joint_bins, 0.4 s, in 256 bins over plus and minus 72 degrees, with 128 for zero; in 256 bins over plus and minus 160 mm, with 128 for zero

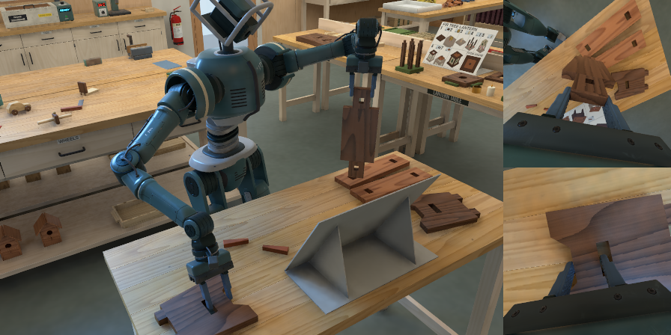R joints 18 66 -30 82 -120 57 -159, 474 -526 871, 36 -10 -93, -24 -97 1, 49. L joints 106 43 -77 95 105 -109 172, 453 195 1236, 2 -4 -100, 90 43 0, 56. Torso joints 486. Base. Camera 1148 -1084 1726, -61 64 -47, 74 67 -4

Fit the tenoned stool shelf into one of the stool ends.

128 129 128 129 129 129 128 80 128 128 128 128 128 128 128 116 128 128 128 128
